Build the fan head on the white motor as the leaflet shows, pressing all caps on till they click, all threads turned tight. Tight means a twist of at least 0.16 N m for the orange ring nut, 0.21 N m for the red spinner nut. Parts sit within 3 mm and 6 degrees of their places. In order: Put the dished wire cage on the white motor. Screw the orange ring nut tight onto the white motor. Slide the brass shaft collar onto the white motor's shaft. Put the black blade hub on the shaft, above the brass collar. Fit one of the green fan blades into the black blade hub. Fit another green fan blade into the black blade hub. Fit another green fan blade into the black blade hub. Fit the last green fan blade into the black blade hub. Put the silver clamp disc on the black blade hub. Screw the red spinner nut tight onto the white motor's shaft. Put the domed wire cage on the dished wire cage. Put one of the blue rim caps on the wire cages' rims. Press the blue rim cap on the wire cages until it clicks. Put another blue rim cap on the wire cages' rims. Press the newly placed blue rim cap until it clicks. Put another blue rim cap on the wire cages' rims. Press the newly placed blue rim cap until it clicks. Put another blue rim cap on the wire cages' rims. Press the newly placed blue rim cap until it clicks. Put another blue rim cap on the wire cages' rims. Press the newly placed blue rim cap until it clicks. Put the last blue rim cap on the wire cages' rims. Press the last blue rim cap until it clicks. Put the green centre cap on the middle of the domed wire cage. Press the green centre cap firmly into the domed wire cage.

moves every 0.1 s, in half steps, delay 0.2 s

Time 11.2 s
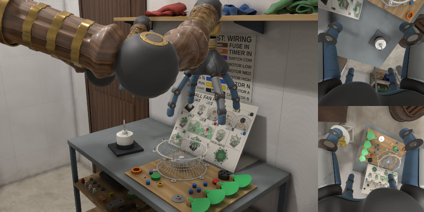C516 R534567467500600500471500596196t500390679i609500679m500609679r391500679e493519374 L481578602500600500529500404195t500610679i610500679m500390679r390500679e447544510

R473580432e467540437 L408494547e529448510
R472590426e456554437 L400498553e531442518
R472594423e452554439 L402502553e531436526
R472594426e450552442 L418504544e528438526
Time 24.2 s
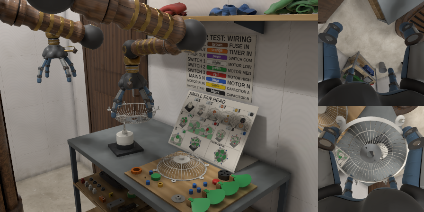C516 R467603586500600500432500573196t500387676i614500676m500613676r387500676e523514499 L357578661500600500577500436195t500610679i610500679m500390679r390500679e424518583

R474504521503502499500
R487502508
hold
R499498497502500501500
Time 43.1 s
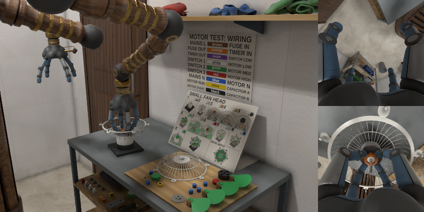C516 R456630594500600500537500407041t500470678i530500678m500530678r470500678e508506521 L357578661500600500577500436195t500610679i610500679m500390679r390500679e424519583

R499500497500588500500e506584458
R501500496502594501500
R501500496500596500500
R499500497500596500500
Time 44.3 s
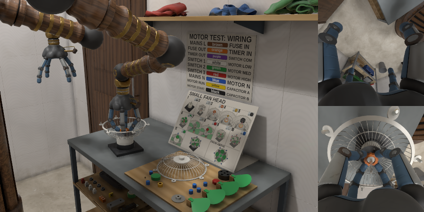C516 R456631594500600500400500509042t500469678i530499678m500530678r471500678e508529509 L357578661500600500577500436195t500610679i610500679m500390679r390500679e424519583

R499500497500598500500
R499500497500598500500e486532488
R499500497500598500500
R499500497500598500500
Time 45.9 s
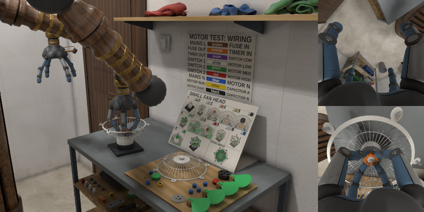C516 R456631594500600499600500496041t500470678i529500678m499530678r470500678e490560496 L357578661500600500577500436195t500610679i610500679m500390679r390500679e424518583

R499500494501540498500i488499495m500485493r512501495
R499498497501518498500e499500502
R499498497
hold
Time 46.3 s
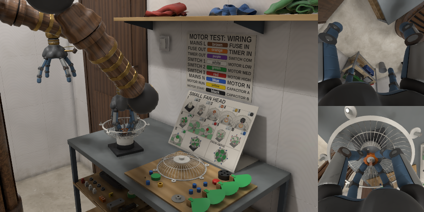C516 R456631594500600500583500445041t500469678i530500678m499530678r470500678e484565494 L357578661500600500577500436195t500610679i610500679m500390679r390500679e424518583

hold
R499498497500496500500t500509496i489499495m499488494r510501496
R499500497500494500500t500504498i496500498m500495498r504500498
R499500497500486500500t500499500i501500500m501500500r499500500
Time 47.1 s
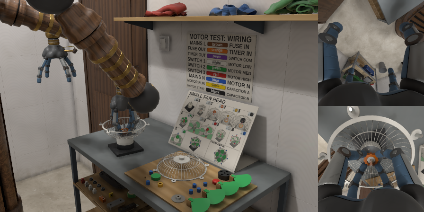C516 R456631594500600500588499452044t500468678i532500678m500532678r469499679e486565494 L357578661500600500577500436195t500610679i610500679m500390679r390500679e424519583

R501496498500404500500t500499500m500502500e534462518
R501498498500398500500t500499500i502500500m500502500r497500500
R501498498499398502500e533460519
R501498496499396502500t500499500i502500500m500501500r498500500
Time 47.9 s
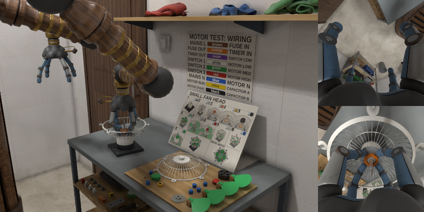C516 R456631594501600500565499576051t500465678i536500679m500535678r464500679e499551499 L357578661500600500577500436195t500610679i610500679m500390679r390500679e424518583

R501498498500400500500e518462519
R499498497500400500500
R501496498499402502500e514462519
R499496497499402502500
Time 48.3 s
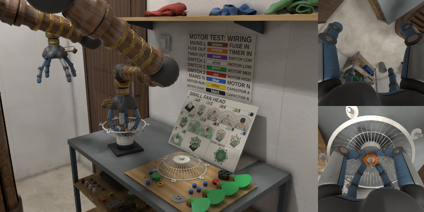C516 R456631594500600500493500600053t500464679i536500679m500536678r464500679e503542503 L357578661500600500577500436195t500610679i610500679m500390679r390500679e424518583

R499498497500402500500e511464519
R501498496500402500500
R502496497500402500500
R499498497500402500500e505466518
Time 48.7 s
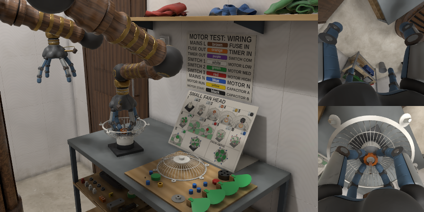C516 R456631594500600500426500568053t500464679i536500679m500536678r464500679e507534506 L357578661500600500577500436195t500610679i610500679m500390679r390500679e424519583

R499498497500402500500
R501498498500400500500
R499498497500400500500e501474517
R501496498500402500500
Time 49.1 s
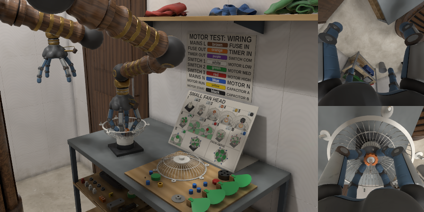C516 R456631594500600500400500499053t500464679i536500679m500536678r464500679e508527510 L357578661500600500577500436195t500610679i610500679m500390679r390500679e424518583

R501498496500404500500
R501498496500404500500e498476513
R499498497500404500500
R501496498500406500500e497476515
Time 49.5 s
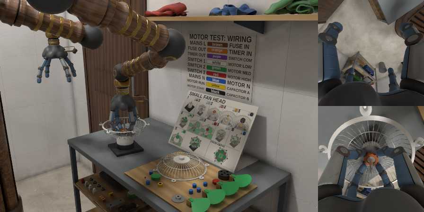C516 R456631594500600500428500431053t500464679i536500679m500536678r464500679e509522513 L357578661500600500577500436195t500610679i610500679m500390679r390500679e424519583

R498498496499408502500e497470519
R501498498500428500500
R501498498500452500500e496484509
R501498496500476500500
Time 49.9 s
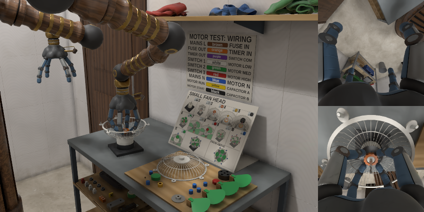C516 R456631594500600500492500400053t500464679i536500679m500536678r464500679e509515516 L357578661500600500577500436195t500610679i610500679m500390679r390500679e424519583

hold
hold
hold
R499498497500504500500t500505500i495500500m500496500r505500500
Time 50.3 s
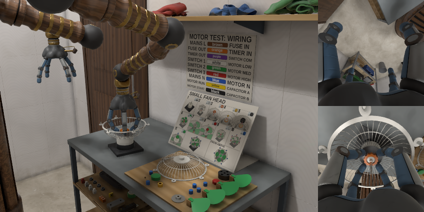C516 R456631594500600500515500401053t500464679i536500679m500536678r464500679e508512517 L357578661500600500577500436195t500610679i610500679m500390679r390500679e424518583

R499498497500508500500
R499498497502514501500t500505500m500496500
R499498497502522501500t500505500i495500500m500496500r505500500
R499498497500538500500t500506500i500501500m500496500r500499500
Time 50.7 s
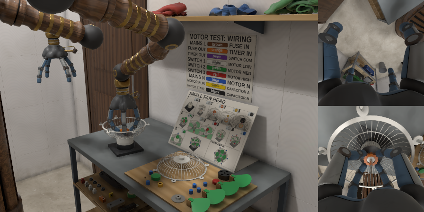C516 R456631594500600500510500401046t500468679i533500679m500533679r468500679e508513517 L357578661500600500577500436195t500610679i610500679m500390679r390500679e424518583

R499498497500554500500t500500499i500501500m500496501r500499500
R501500496500550500500t500503498i495501498m500497499r505499498
R501500496500538500500t500507496i488500495m500491495r511500495e497534486
R499498497500532500500t500512495i483500493m500487493r516500493
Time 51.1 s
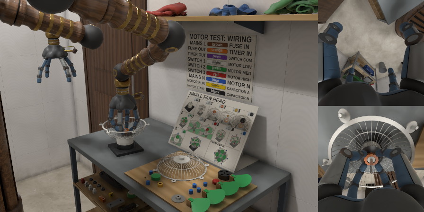C516 R456631594500600500479500402042t500469680i533499679m500531680r468500679e509515516 L357578661500600500577500436195t500610679i610500679m500390679r390500679e424518583

R501498496500532500500m500486493
R499498497500532500500t500511495i484500493
R499498497500532500500
R501498496500540500500
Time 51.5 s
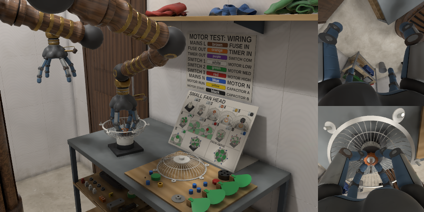C516 R456631594500600500455500411040t500471679i531499679m500530678r470500679e509520513 L357578661500600500577500436195t500610679i610500679m500390679r390500679e424518583

R501498496500564500500
R499498497500588500500
R499498497500598500500e492530490
R499498494500600500500
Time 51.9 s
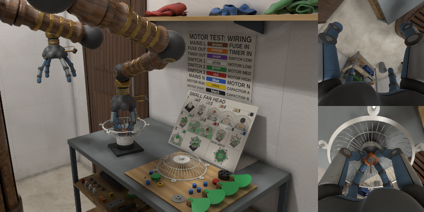C516 R456631594500600500423500436040t500471679i531499679m500530678r470500679e509524512 L357578661500600500577500436195t500610679i610500679m500390679r390500679e424518583

R498498496500598500500e492528490
R498498496500598500500
R499498497500598500500
R499498497500600500500e486532488
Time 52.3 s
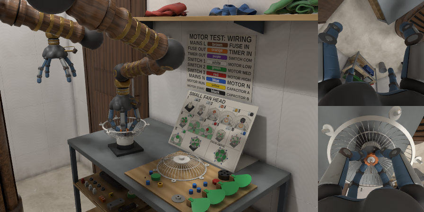C516 R456631594500600500400500507040t500471679i531499679m500530678r470500678e508530508 L357578661500600500577500436195t500610679i610500679m500390679r390500679e424519583

R498498496500600500500
R499498497500598500500e485530490
R499498497500598500500
R499498497500598500500
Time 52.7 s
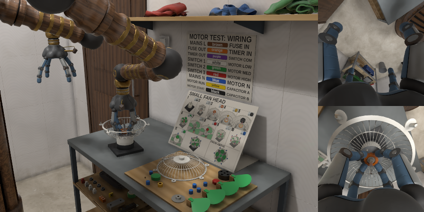C516 R456631594500600500432500574040t500471679i531499679m500530678r470500679e506537505 L357578661500600500577500436195t500610679i610500679m500390679r390500679e424518583

R499498497501600498500e480536487
R499498497501602498500
R499498497502602501500m499486494r514499494e477534487
R499498497502602501500
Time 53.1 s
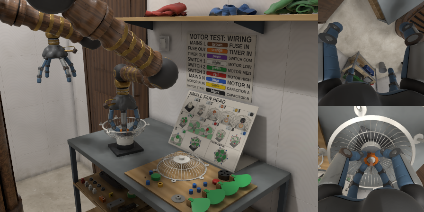C516 R456631594500600500501500600040t500471679i531499679m500530678r470500678e502545502 L357578661500600500577500436195t500610679i610500679m500390679r390500679e424519583

R499498497501604498500
R499498497501604498500e469534492
R499498497500604500500
R499498497500602500500e467532492
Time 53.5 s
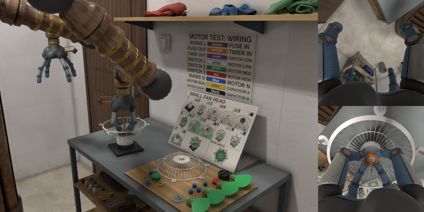C516 R456631594500600500572500569040t500471679i531499679m500530678r470500679e496554498 L357578661500600500577500436195t500610679i610500679m500390679r390500679e424518583

R499498497501602498500
R499498497501604498500e466528494
R499498497500604500500
R499498497500604500500e464526496
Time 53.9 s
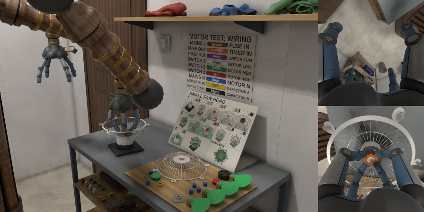C516 R456631594500600500600500498040t500471679i531499679m500530678r470500679e489562495 L357578661500600500577500436195t500610679i610500679m500390679r390500679e424518583

R499498497501604498500
R499498497501586498500
R499498497501558498500e482508502
R501498496501532498500
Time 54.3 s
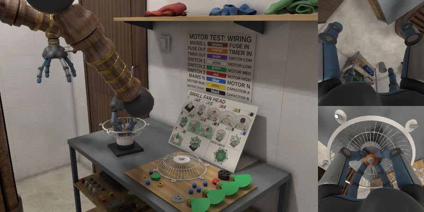C516 R456631594499600500570500428040t500471679i531499679m500530678r470500679e481568493 L357578661500600500577500436195t500610679i610500679m500390679r390500679e424519583

Ri484498493m499485493
hold
hold
R499498497500500500500
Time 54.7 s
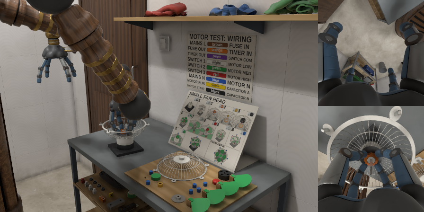C516 R456631594500600501553501415040t500471679i531499679m500530678r470500679e478570492 L357578661500600500577500436195t500610679i610500679m500390679r390500679e424518583

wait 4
R499498497500498500500t500505498i492500497m499493497r507500497
R501498496500494500500t500499500i499500500m500499500r501500500
R501498496500486500500i501500500m500501500r499500500
R499498497500476500500t500499500i502500500m500502500r499500500
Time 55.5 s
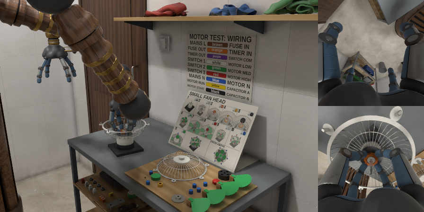C516 R456631594500600501554501416040t500471679i531499679m500530679r469500679e478570492 L357578661500600500577500436195t500610679i610500679m500390679r390500679e424518583

R499498497500460500500t500499500m500503500r498501500
R501498498501442498500t500498500i502500500m501503500r497500500e525482509
R501498498501418498500t500495500i504500500m501505500r496500500
R502498497500400500500i503500500e539468514
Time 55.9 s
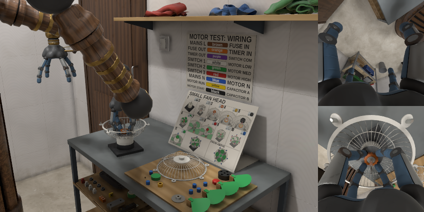C516 R456631594500600501573500432045t500468679i533499679m499533679r467500679e480569492 L357578661500600500577500436195t500610679i610500679m500390679r390500679e424518583

R499498497499396502500m500502500
R499498497500396500500e538464516
R499498497500396500500
R502496497500396500500e537460517
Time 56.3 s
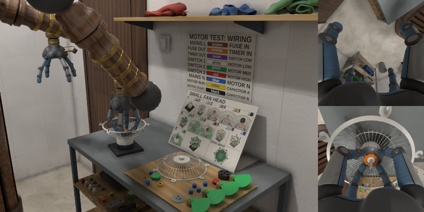C516 R456631594500600501600500499053t500464679i536499679m500536679r464500679e487563494 L357578661500600500577500436195t500610679i610500679m500390679r390500679e424518583

R502496497500398500500
R502496497500398500500e531460518
R499498497499396502500
R501498498499396502500e527458521
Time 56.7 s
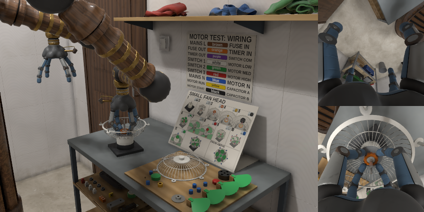C516 R456631594501600501571499570053t500463679i536499679m500536679r464500679e495556497 L357578661500600500577500436195t500610679i610500679m500390679r390500679e424518583

R499498497500398500500
R501496498500398500500e522458522
R499496497500398500500
R501496498500400500500
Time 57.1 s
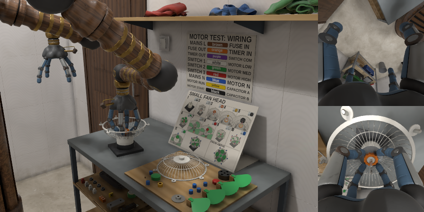C516 R456631594500600501500499600053t500463679i536499679m500536679r464500679e501547500 L357578661500600500577500436195t500610679i610500679m500390679r390500679e424519583

R499498497500400500500e514462522
R499498497500402500500
R499496497500402500500
R499496497500402500500e508464520
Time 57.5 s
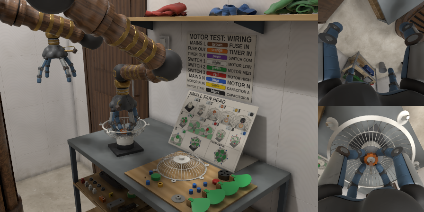C516 R456631594500600501430499572053t500463679i536499679m500536679r464500679e505539504 L357578661500600500577500436195t500610679i610500679m500390679r390500679e424519583

R501498496500402500500
R502498497500402500500
R501498498500402500500e502468518
R499496497501402498500
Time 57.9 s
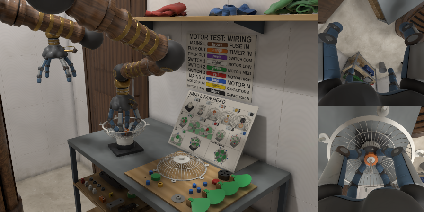C516 R456631594500600501400500505053t500463679i536499679m500536679r464500679e508531508 L357578661500600500577500436195t500610679i610500679m500390679r390500679e424519583

R499496497501402498500
R499498497500400500500e501472517
R499498497500400500500
R501496498500402500500
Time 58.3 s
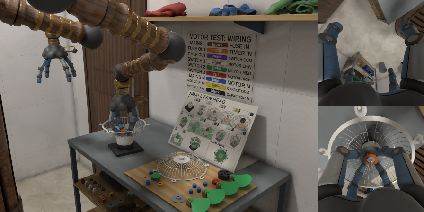C516 R456631594500600501424501435053t500463679i536499679m500536679r464500679e509524511 L357578661500600500577500436195t500610679i610500679m500390679r390500679e424518583

R501498496500406500500e497478515
R502498497500418500500
R499498497500446500500
R499498497500472500500
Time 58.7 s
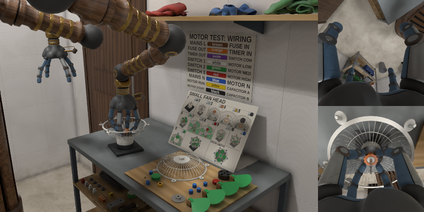C516 R456631594500600500487500401053t500463679i536499679m500536679r464500679e509518514 L357578661500600500577500436195t500610679i610500679m500390679r390500679e424518583

hold
hold
R501498496502504501500t500503500i497501500m500499500r502500500
R501498496502508501500t500506500i494501500m500495500r505500500
